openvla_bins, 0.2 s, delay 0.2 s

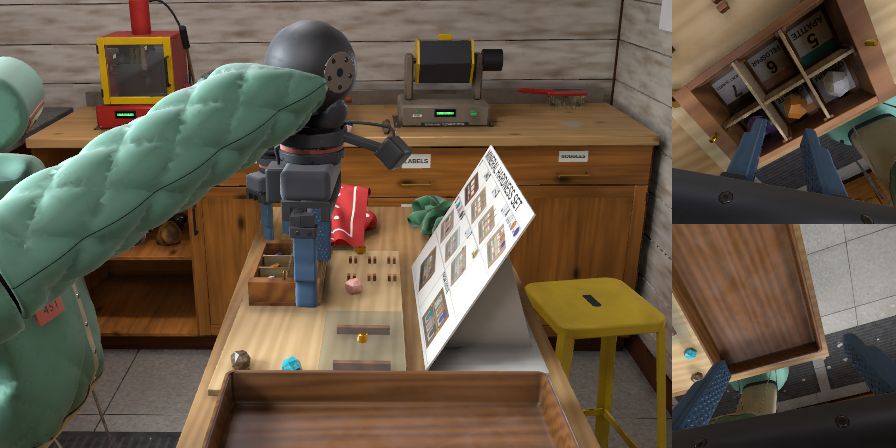R -22 48 798, 1 94 33, -10 33 -94, 110. L -113 13 1497, 1 94 33, -74 23 -63, 35. Camera 628, -1 -94 -34

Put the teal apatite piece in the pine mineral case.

128 128 128 128 128 128 255 132 141 92 128 128 128 111
